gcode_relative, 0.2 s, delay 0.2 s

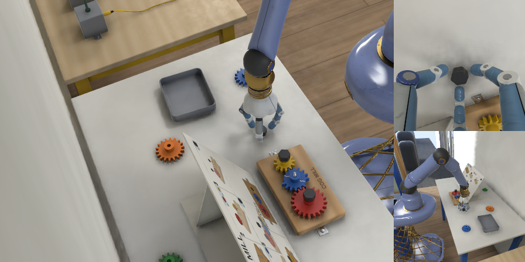R 470 58 23, 1 1 -100, -66 75 0, 41, tips 0 -29 146, 25 14 146, -25 15 147. Base. Camera 671 1060 1300, -2 -63 -78, -98 17 -11

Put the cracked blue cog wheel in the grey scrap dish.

G91 G1 X-5.4 Y22.1 Z35.7 A-0.3 B0.2 C-12.7 S30.2
M100 (thumb) 0.0 0.9 -0.1
M100 (index) -1.0 -0.1 -0.3
M100 (middle) 1.1 -0.4 -0.2
